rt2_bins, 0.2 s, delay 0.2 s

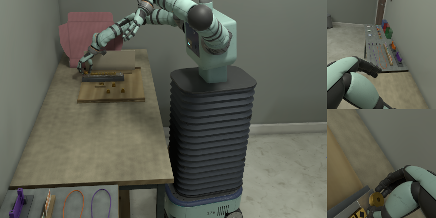R 605 -365 62, -1 0 -100, 99 15 -1, 27, tips 12 20 104, 18 59 105, 3 59 105. L 484 234 458, 76 -17 -63, -2 -97 24, 81, tips 13 10 103, 18 -89 104, 3 -89 105. Base. Camera 718 1663 860, -24 -85 -46, -96 26 2

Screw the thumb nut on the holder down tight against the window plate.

0 128 128 127 128 127 183 194 128 132 128 128 125 128 128 124 128 128 128 128 128 128 128 0 128 128 128 128 128 128 128 128 128 128 128 128
